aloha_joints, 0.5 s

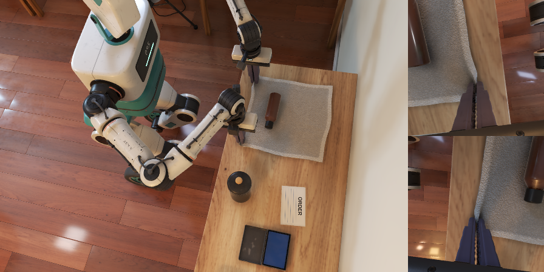R joints 90 41 -78 97 89 -100 150, 492 -199 15, 6 0 -100, 100 -7 6, 4. L joints 118 13 -118 83 118 -73 146, 505 51 15, 6 -1 -100, -100 7 -6, 4. Torso joints 178. Base. Camera 628 -718 1207, -20 39 -90, 97 20 -13
[2.065, 0.231, -2.054, 1.451, 2.059, -1.271, 2.546, 0.03, 1.577, 0.718, -1.359, 1.692, 1.548, -1.752, 2.611, 0.03, 0.178, 0.000, 0.000, 0.000]

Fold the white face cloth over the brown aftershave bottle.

[2.110, 0.269, -2.040, 1.569, 2.063, -1.273, 2.615, 0.00, 1.583, 0.756, -1.337, 1.806, 1.587, -1.784, 2.690, 0.00, 0.178, 0.000, 0.000, 0.000]
